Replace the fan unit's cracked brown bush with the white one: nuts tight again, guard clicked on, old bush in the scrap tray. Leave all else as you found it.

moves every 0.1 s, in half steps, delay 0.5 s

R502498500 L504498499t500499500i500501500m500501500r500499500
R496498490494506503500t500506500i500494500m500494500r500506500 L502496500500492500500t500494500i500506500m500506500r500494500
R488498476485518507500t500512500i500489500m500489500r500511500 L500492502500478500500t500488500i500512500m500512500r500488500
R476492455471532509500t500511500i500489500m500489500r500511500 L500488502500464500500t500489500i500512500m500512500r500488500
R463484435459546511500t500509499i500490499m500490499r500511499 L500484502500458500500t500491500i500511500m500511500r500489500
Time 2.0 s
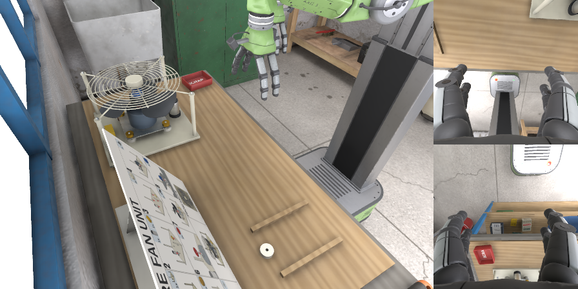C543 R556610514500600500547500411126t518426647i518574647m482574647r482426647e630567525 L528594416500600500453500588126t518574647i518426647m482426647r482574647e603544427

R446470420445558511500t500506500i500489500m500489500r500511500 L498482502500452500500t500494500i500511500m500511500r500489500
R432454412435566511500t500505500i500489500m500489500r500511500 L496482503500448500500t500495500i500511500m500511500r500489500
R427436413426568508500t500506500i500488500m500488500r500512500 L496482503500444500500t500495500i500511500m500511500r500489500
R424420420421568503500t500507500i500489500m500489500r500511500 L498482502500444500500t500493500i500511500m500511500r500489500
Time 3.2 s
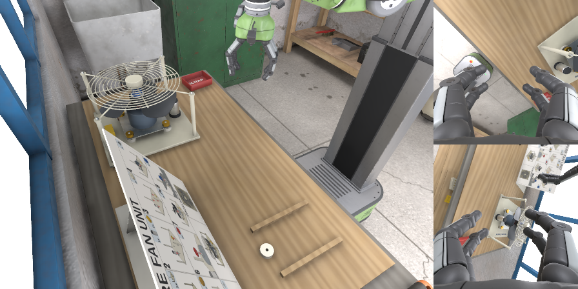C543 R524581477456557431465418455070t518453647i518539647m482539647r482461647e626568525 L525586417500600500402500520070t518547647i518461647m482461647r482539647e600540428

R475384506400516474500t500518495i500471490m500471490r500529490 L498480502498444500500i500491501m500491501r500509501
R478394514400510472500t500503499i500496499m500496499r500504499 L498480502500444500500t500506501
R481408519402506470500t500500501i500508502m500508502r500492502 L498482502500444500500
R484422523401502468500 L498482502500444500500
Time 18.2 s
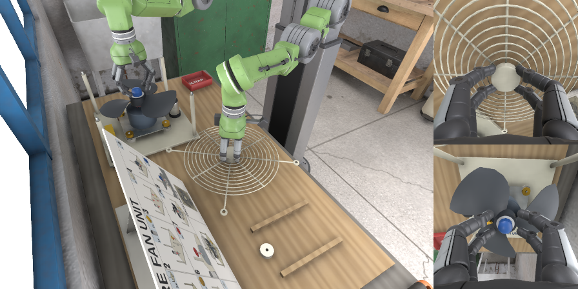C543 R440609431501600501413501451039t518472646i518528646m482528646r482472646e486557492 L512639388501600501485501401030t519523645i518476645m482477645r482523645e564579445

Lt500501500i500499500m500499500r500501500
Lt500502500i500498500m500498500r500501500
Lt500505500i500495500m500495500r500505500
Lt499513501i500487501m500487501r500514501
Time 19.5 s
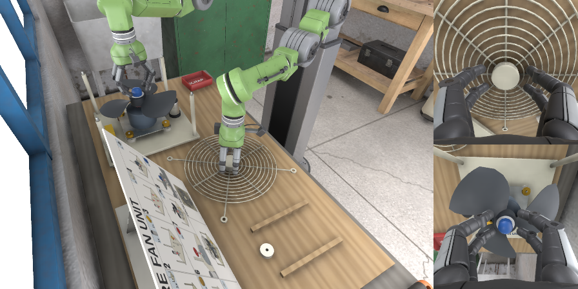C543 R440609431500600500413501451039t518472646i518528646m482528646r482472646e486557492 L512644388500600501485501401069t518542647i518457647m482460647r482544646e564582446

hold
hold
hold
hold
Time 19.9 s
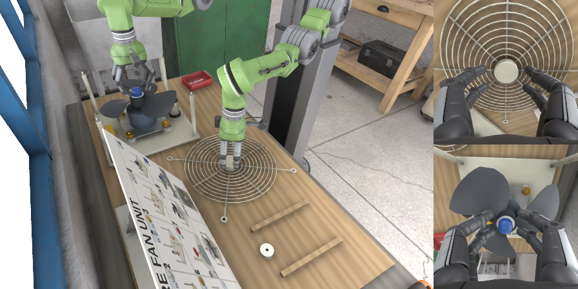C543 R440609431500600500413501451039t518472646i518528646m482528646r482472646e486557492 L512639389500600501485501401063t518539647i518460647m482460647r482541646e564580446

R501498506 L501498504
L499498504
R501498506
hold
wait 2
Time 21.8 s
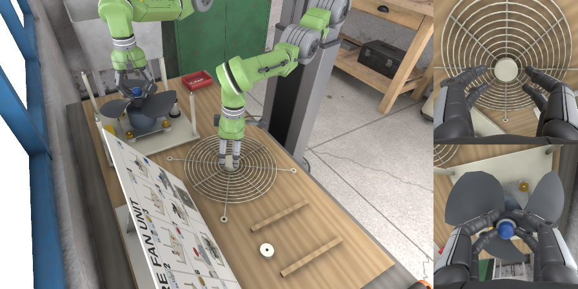C543 R439613431501600500405501470019t518482646i518517645m482522647r482479647e486558493 L512638389500600501485501401063t518539647i518461647m482460647r482539646e564580446

R514496520500376500500t500502498i500496498m500473488r500527488
R510496521500376500500t500496501i500505502m500482493r500518493
R506496521500384500500t500493502i500511504m500487495r500513495
R503496516500426500500t500489503i500515505m500492497r500507497
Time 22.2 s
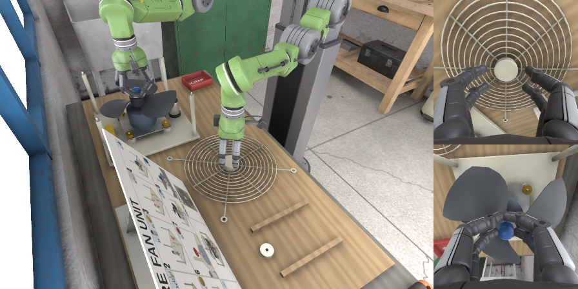C543 R440614432501600500414501449000t518493641i518502638m482520645r482480645e486559493 L512638389500600501485501401063t518539647i518461647m482460647r482539646e564580446

R501496508500470500500t500483504i500522506m500503500r500496500
Rt500482504i500523505m500510501r500489501
Ri500518503m500511501r500488501
Ri500510502r500490501
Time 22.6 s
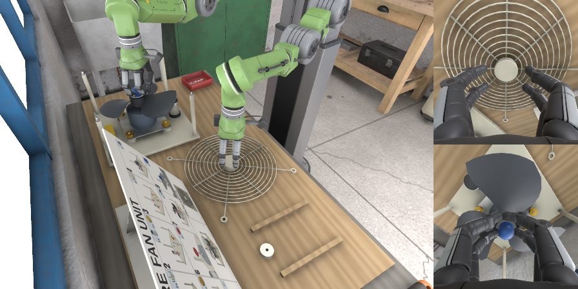C543 R442613435500600500484500401000t518489641i518504639m482521646r482480646e489563496 L512638389500600501485501401063t518539647i518461647m482460647r482539646e564580446

Rm500504500r500496500
Ri500501500
Ri500499500
hold
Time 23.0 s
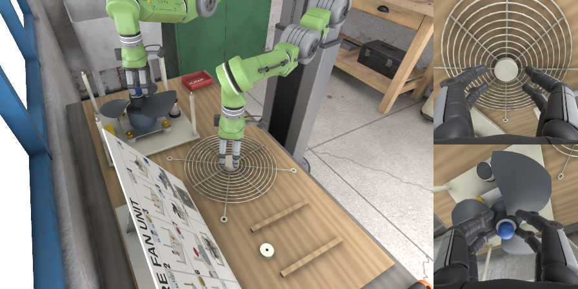C543 R442613436500600500507500400042t518470646i518528646m482527646r482474646e489564497 L512638389500600501485501401063t518539647i518461647m482460647r482539646e564580446

R499498504t500503500i500497500m500497500r500503500
R485498505t500505500i500495500m500495500r500505500
R471498507t500505500i500495500m500495500
R474498513t500505500i500495500m500495500r500505500
R491498518500502500500t500504499i500494499m500494499r500505499
R535498514500508500500t500515496i500479494m500479494r500520494
R574498506500514500500t500503499i500495499m500496499r500504499
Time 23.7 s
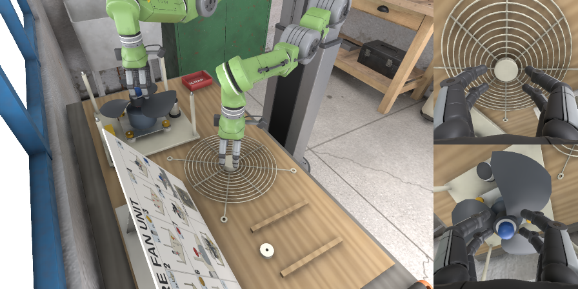C543 R442613436500600500507500400050t518467647i518533647m482533647r482468646e489564497 L512638389500600501485501401063t518539647i518461647m482460647r482539646e564580446

R568498482500516500500t500509497i500486495m500482494r500513496
R525496469500516500500t500494502i500509503m500497500r500491503
R463494476500516500500
R425500498500518498500m500509503
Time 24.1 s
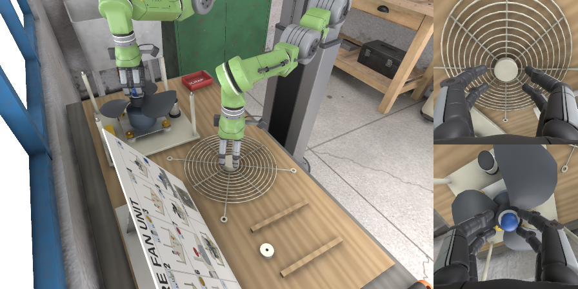C543 R438613438500600501506501400037t518473647i518527647m482526647r482474646e486562497 L512638389500600501485501401063t518539647i518461647m482460647r482539646e564580446

R433502525500518500500t500497501i500505501r500497501
R480504536498516500500r500503500
R542500521498516500500r500501500
R580494495498518500500r500501500
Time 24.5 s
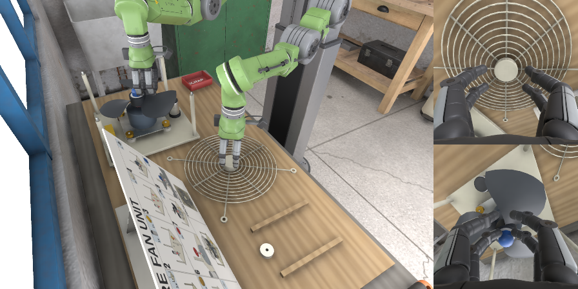C543 R448613434499600500496500400017t518482644i518514643m482516644r482485643e492566496 L512638389500600501485501401063t518539647i518461647m482460647r482539646e564580446

R562494469500518502500
R516496461502516500500m500495499
R455496483500516500500
R422500517500518500500m500499500
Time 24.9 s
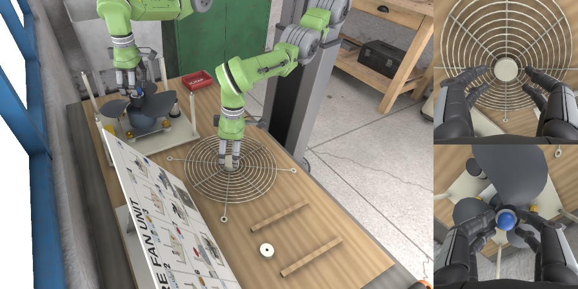C543 R437613437500600501483501401033t518475647i518525647m482524647r482474647e486561496 L511638389500600501485501401063t518539647i518461647m482460647r482539646e564580446

R444502542500518500500
R491496542498516500500r500505499
R549498512498516500500
R577494475500516500500r500501500
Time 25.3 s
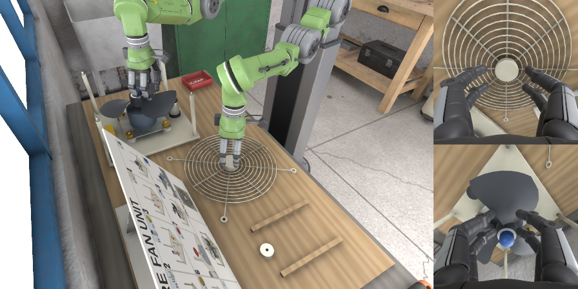C543 R448613433499600500472500404034t518475647i518525647m482526647r482474647e491564494 L512638389500600500485500401063t518539647i518461647m482460647r482539646e564580446

R551498455502516500500
R503498459500518500500
R451498496498518500500
R429500536500516500500
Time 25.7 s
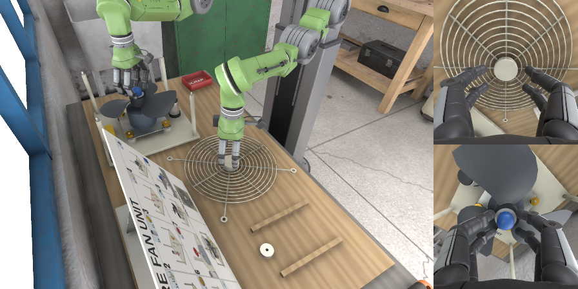C543 R437613437500600501459501409034t518475647i518525647m482525647r482474647e486562496 L511638389500600501485501401063t518539647i518461647m482460647r482539646e564580446

R454498554500516500500
R501494544498516500500r500505499
R549498500498518500500r500502500
R566498457500518500500
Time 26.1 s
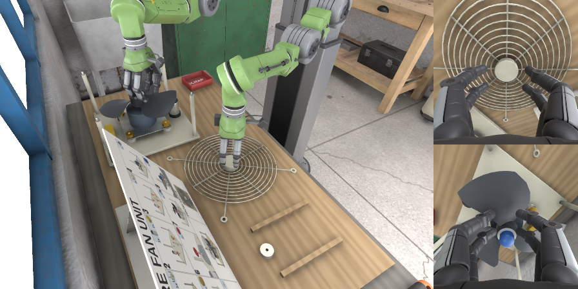C543 R447613431500600501449501414034t518475647i518525647m482526647r482475647e490561492 L512638389500600500485500401063t518539647i518461647m482460647r482539646e564580446

R537498443502516500500
R493498461502516500500
R453496508498518500500m500498499
R440498553498518500500
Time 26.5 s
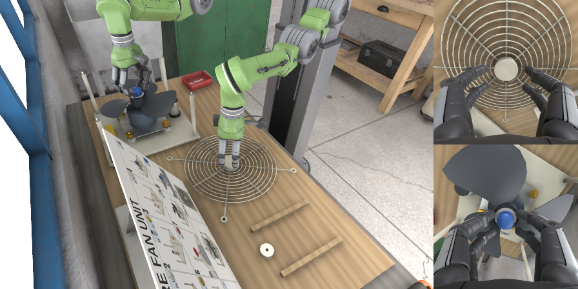C543 R437613436500600501439501421034t518475647i518525647m482525647r482474647e486563496 L511638389500600501485501401063t518539647i518461647m482460647r482539646e564580446

R468498564498516500500
R511496543498516500500r500505498
R547498490500516500500r500501499
R552498447502520500500t500497500i500503500m500503500r500497500
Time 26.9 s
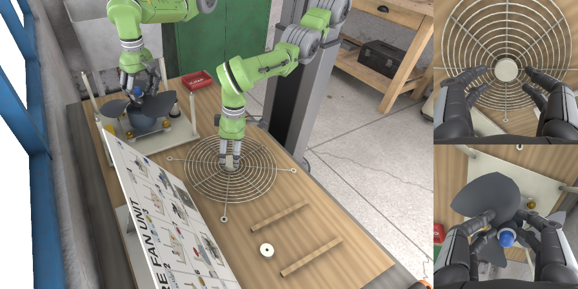C543 R444613428500600501428501430034t518475647i518525647m482526647r482475647e488558491 L512638388500600501485501401063t518539647i518461647m482460647r482539646e564580446

R515498459502538500500
R479498495500554500500
R470498515498542500500
hold
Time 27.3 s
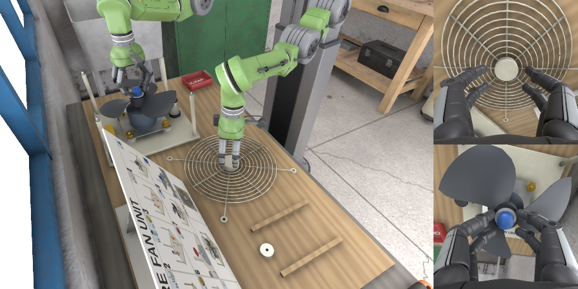C543 R438613437501600500420500440034t518475647i518525647m482525646r482475647e486564496 L511638389500600500485501401063t518539647i518461647m482460647r482539646e564580446

hold
R503496504500500500500
hold
hold
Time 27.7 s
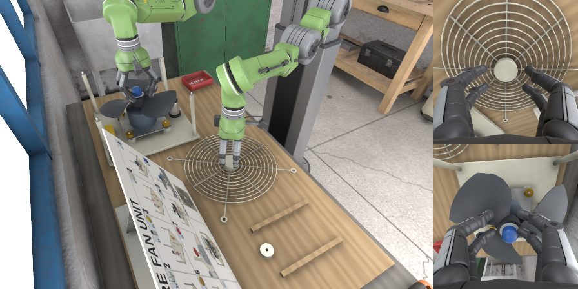C543 R441613430501600501407501463039t518472647i518528647m482528646r482473647e487559492 L512638388500600501485501401063t518539647i518461647m482460647r482539646e564580446

hold
hold
R498500523500478500500t500501500i500498500m500499500r500502500 L501498504
R496500539500458500500t500508498i500489497m500490498r500511497
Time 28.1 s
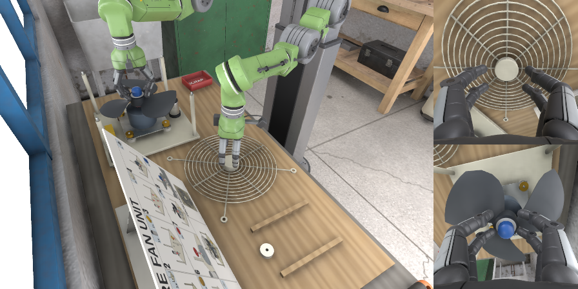C543 R439613432501600500405501470040t518472647i518528647m482528646r482472647e486559493 L512638389500600500485500401063t518539647i518461647m482460647r482539646e564580446

R500500538500468500500t500502500i500498500m500498500r500502500
R512498520500488500500t500506499i500492498m500492498r500509498
R529498477t500498501i500503501m500502501r500497501
R539500441i500502501m500502501r500497501
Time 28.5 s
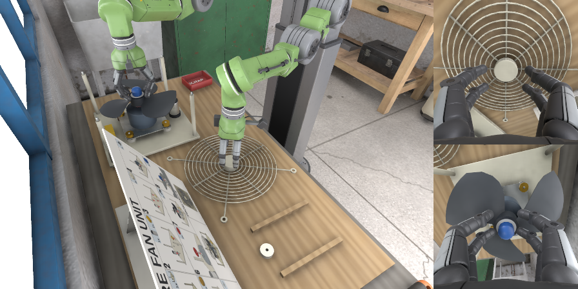C543 R439613431501600500405501470040t518472647i518528647m482528646r482472647e486558493 L512638389500600501485501401063t518539647i518461647m482460647r482539646e564580446

R520498436m500501501
R486498466
R461494521
R457496568
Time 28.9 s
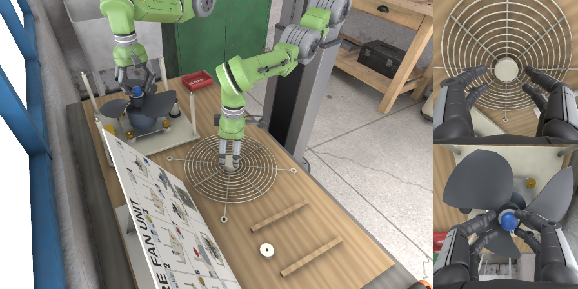C543 R439613437500600500412500452031t518476646i518523646m482523646r482478646e487564496 L512638389500600501485501401063t518539647i518461647m482460647r482539646e564580446

R484500572
R517496542r500505499
R546498484
R549498439r500501500
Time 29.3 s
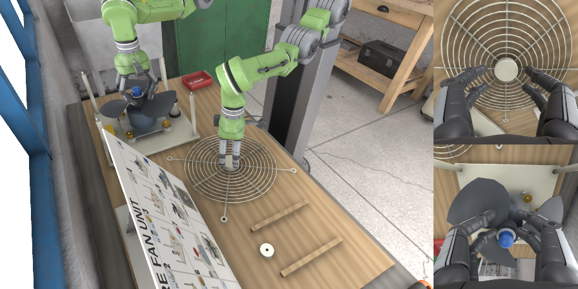C543 R442613427501600501413501451033t518475647i518525647m482526647r482476647e486553489 L512638388500600501485501401063t518539647i518461647m482460647r482539646e564580446

R518498436
R484498464m500495499
R459496523
R457496570
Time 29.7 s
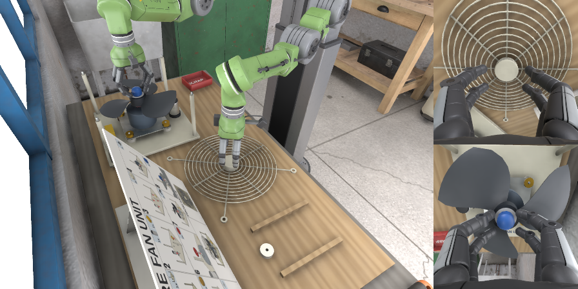C543 R437613437501600500412501452034t518475647i518525647m482525647r482474647e486564496 L512638389500600501485501401063t518539647i518461647m482460647r482539646e564580446

R484500574
R517496542r500505499
R546498484r500502499
R548498437
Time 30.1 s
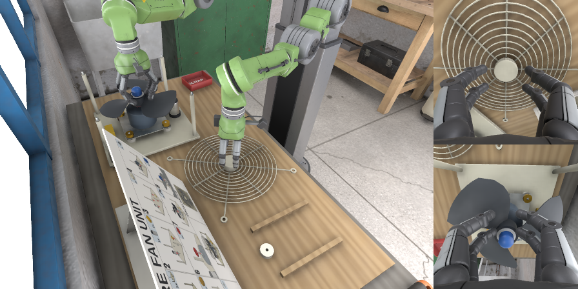C543 R443613427501600501413501452034t518475647i518525647m482526647r482475647e486553489 L512638389500600501485501401063t518539647i518461647m482460647r482539646e564580446

R518498436
R484498466r500499500
R459496523
R455496570
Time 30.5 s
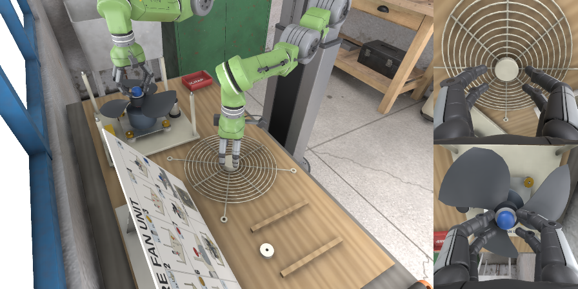C543 R438613437501600500412501452034t518475647i518525647m482525647r482475647e486564496 L512638389500600500485500401063t518539647i518461647m482460647r482539646e564580446

R484500574
R519496541r500505499
R546498484r500502500
R548498437
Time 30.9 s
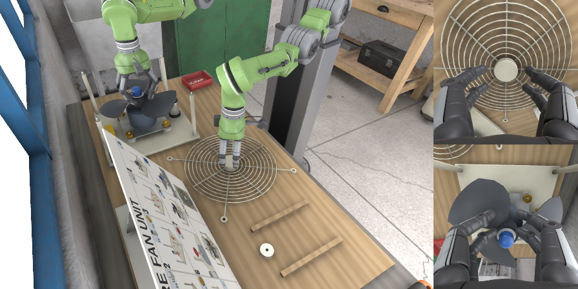C543 R443613427501600501413501452034t518475647i518525647m482526647r482476646e486553489 L512638389500600501485501401063t518539647i518461647m482460647r482539646e564580446

R518498436
R484498466
R458498525
R455498570
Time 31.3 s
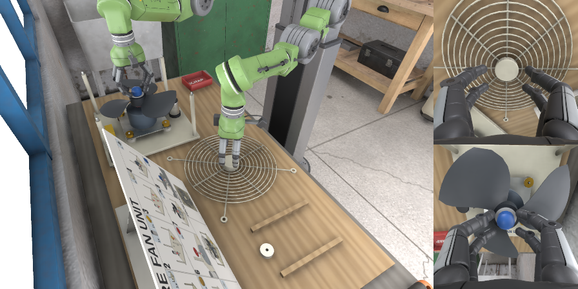C543 R437613437501600500412501452034t518475647i518525647m482525647r482474647e486564496 L512638389500600500485500401063t518539647i518461647m482460647r482539646e564580446

R484498572
R519496541r500505499
R546498484
R549500439
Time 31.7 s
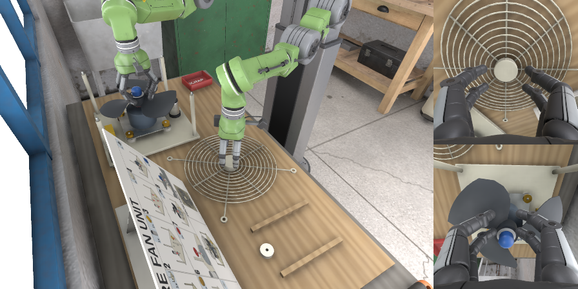C543 R442613426501600501413501452034t518475647i518525647m482526647r482475647e486553489 L512638388500600501485501401063t518539647i518461647m482460647r482539646e564580446

R518498436
R484498466m500495499
R459496523
R457496570
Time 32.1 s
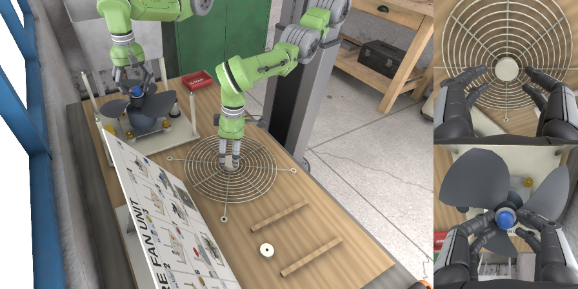C543 R437613437501600500412501452034t518475647i518525647m482525647r482474647e486564496 L512638389500600500485500401063t518539647i518461647m482460647r482539646e564580446

R484498572r500501500
R517496542
R546500484
R549500439
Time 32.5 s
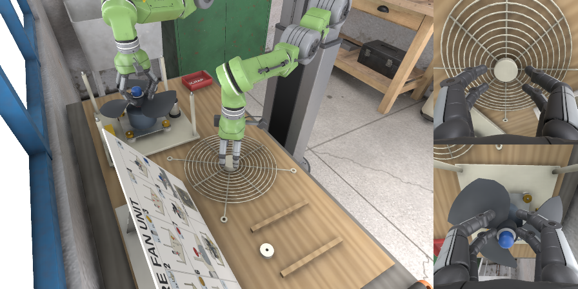C543 R442613426501600501413501452034t518475647i518525647m482525647r482475647e486553489 L512638388500600501485501401063t518539647i518461647m482460647r482539646e564580446

R518498436
R484498466
R457496523
R455496570
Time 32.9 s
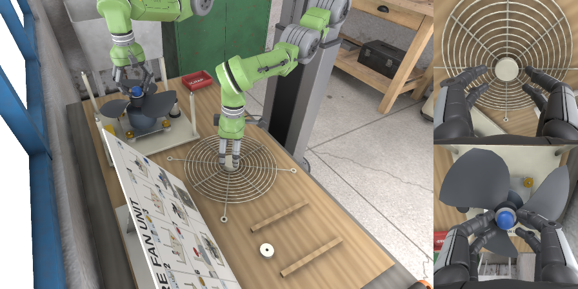C543 R437613437501600500412501452034t518475647i518525647m482525647r482474647e486564496 L512638389500600500485500401063t518539647i518461647m482460647r482539646e564580446

R484498572
R519496541r500505499
R546498484
R549498439
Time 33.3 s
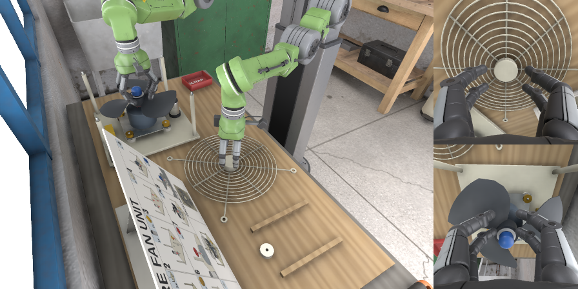C543 R443613427501600501413501452034t518475647i518525647m482526647r482475647e486553489 L512638389500600501485501401063t518539647i518461647m482460647r482539646e564580446

R518498436
R484498466
R459496523
R456496566498504500500t500497500i500503500m500502500r500497500
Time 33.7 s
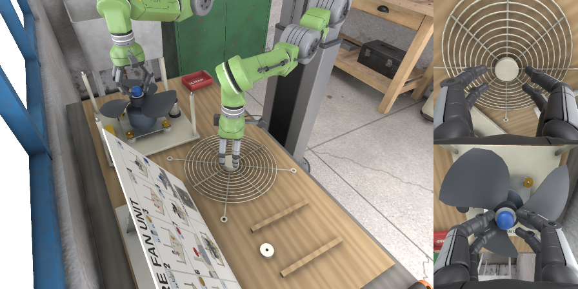C543 R438613437501600500412501452034t518475647i518525647m482525647r482474647e486564496 L512638389500600500485500401063t518539647i518461647m482460647r482539646e564580446

R484498547498522502500m500503500
R513498504498538502500
R522498484500530500500
hold
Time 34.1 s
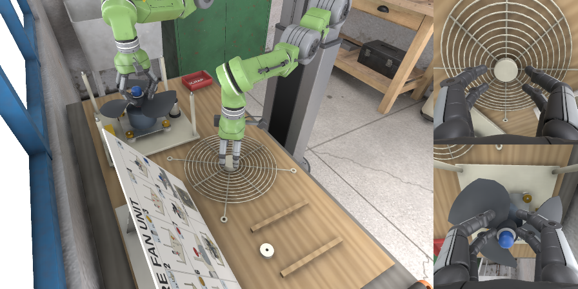C543 R442613426501600501413501452034t518475647i518525647m482525647r482475647e486553489 L512638388500600501485501401063t518539647i518461647m482460647r482539646e564580446

R504498499
R503500504500500500500
hold
hold
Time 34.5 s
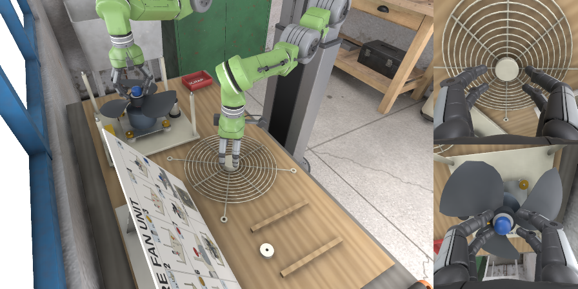C543 R437612434500600500408500461039t518472647i518527647m482527647r482472647e485559493 L512638389500600500485500401063t518539647i518461647m482460647r482539646e564580446

R501496506
hold
R500498512500488500500t500502499i500496499m500497499r500504499
R497498529500466500500t500510497i500485496m500486496r500514496
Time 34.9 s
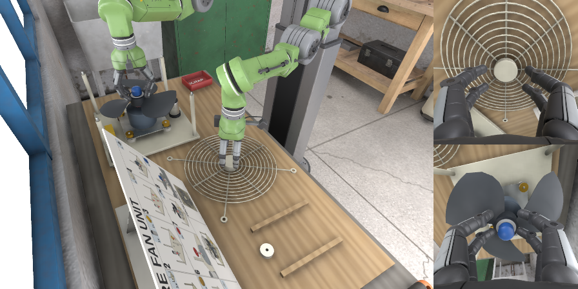C543 R439613431500600500405501470040t518472647i518528647m482528647r482472647e486559493 L512638388500600501485501401063t518539647i518461647m482460647r482539646e564580446

R498496539500464500500t500502499i500496499m500496499r500504499
R506496534500480500500t500509498i500486496m500486496r500513496
R521498503500494500500t500497502i500506502m500505502r500495502
R537500457i500506502
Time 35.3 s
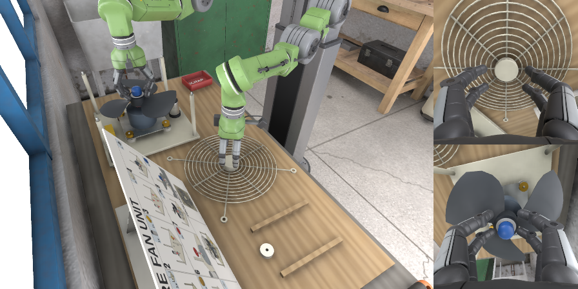C543 R439612431501600500405501470040t518472647i518528647m482528647r482472647e486559493 L512638389500600501485501401063t518539647i518461647m482460647r482539646e564580446

R534500436i500506502m500508503
R507500444i500503501r500496501
R472496490m500498500
R455496548
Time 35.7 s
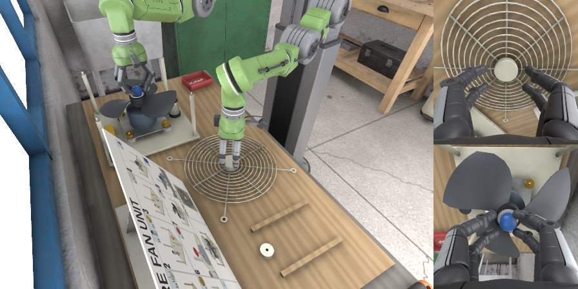C543 R439612437500600500412500452026t518478645i518520645m482519644r482481645e487564496 L512638389500600501485501401063t518539647i518461647m482460647r482539646e564580446

R470500574m500499499
R500496561r500504499
R535496512
R551498455
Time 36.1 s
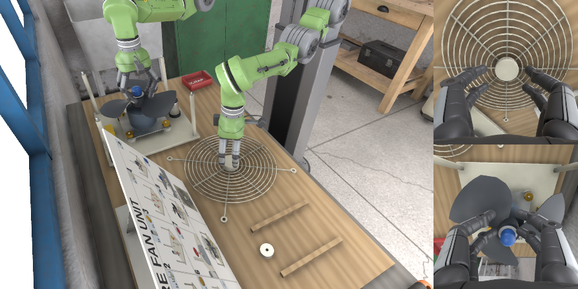C543 R443613429501600501413501451033t518476647i518525647m482527647r482476646e487556490 L512638389500600500485500401063t518539647i518461647m482460647r482539646e564580446

R535498433
R503498445m500496500
R470496493m500496500
R454496550
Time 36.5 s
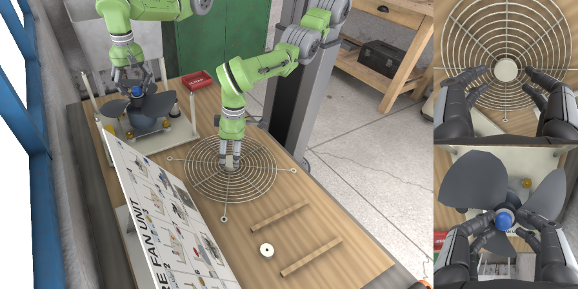C543 R437612437500600500413500452034t518475647i518525647m482525646r482474647e486563496 L512638389500600501485501401063t518539647i518461647m482460647r482539646e564580446

R468498574
R500496563
R535498512
R551500455
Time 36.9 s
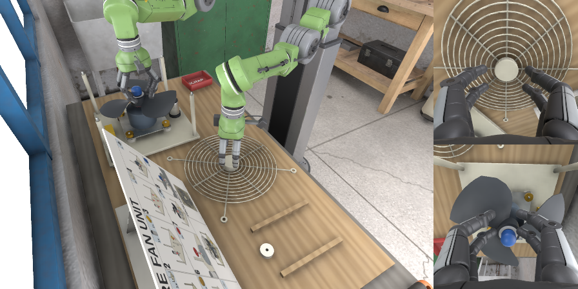C543 R443612427500600501413501451034t518475647i518525647m482526647r482475646e487556490 L512638389500600501485501401063t518539647i518461647m482460647r482539646e564580446

R531496444502512500500t500497500i500503499m500503500r500497500
R496496478500532500500m500500499
R473498511500536500500t500497500
R481498517498522500500i500501500r500499500
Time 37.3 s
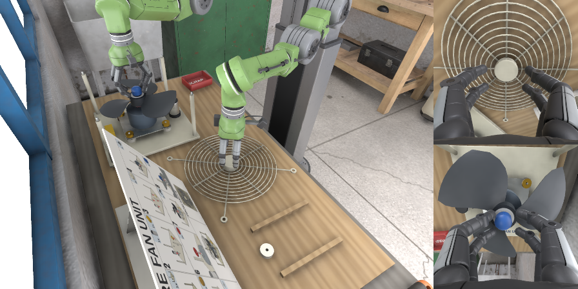C543 R437612437500600500412500452034t518475647i518525647m482525647r482474647e486563496 L512638389500600500485501401063t518539647i518461647m482460647r482539646e564580446

hold
hold
hold
R502498502
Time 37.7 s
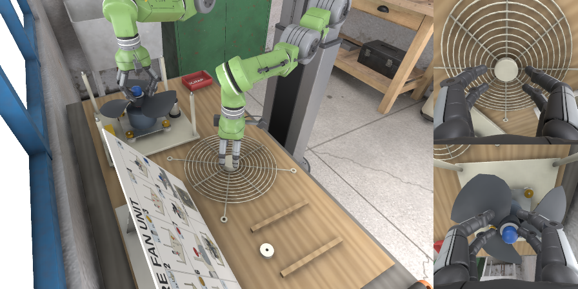C543 R442612430500600501408501461038t518473647i518527646m482528647r482473647e487559492 L512638388500600501485501401063t518539647i518461647m482460647r482539646e564580446

hold
R500498502
hold
R503498504
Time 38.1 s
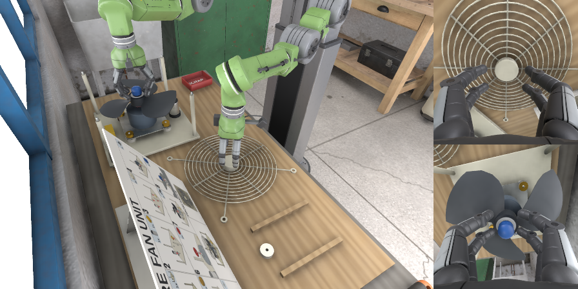C543 R439612432500600500405500470040t518472647i518528646m482528647r482472647e486559493 L512638389500600500485500401063t518539647i518461647m482460647r482539646e564580446

hold
hold
Rt500503500i500498500m500497500r500503500
Rt500505500i500495500m500495500r500505500
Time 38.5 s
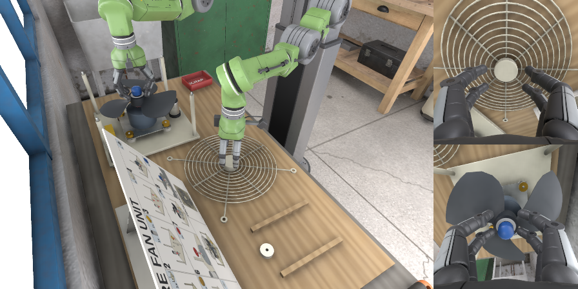C543 R439612431500600500405500470040t518472647i518528646m482528647r482472647e486559493 L512638389500600501485501401063t518539647i518461647m482460647r482539646e564580446

R501498506t500505500
Rt500505500i500495500m500495500r500505500
Rt500504500i500496500m500496500r500504500
Rt500505498i500494498m500493498r500507498
Rt500510496i500485495m500484494r500517494
